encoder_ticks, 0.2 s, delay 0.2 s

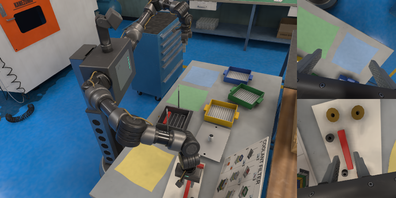R joints 99 44 -125 71 -64 16 -146, 578 -473 71, 0 1 -100, -99 10 0, 32. L joints 149 55 -141 110 -81 28 133, 436 459 309, 0 0 -100, 0 100 0, 110. Torso joints 749. Base. Camera 619 -991 1041, -26 72 -64, 96 26 -9
3176,2551,623,2857,1315,2227,389,32,3738,2669,446,3299,1125,2372,3564,110,749,0,0,2048

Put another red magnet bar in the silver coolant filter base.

3126,2546,618,2818,1357,2221,372,32,3738,2669,446,3301,1125,2372,3565,110,749,0,0,2048
